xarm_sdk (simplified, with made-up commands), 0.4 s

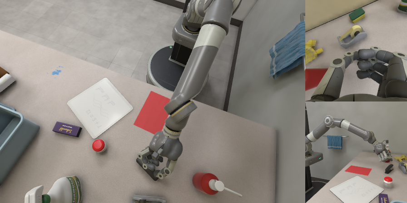R 916 161 102, 71 13 -70, -12 -95 -30, 0, tips 0 0 175, 30 14 132, 0 14 132, -30 14 132. Camera 928 98 739, -38 -12 -92, -45 89 7
arm.set_servo_cartesian([915.9, 161.3, 102.0, -156.9, -40.8, -23.0])
arm.set_gripper_position(0)
arm.move_thumb(0.0, -0.2, 175.5)
arm.move_index(30.3, 14.2, 132.5)
arm.move_middle(0.0, 14.5, 132.5)
arm.move_ring(-30.3, 14.2, 132.5)

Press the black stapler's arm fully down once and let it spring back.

arm.set_servo_cartesian([922.5, 163.7, 73.1, -156.5, -41.1, -23.2])
arm.move_thumb(0.0, -0.1, 175.5)
arm.move_index(30.3, 14.5, 132.6)
arm.move_middle(0.0, 15.0, 132.1)
arm.move_ring(-30.3, 14.5, 132.6)
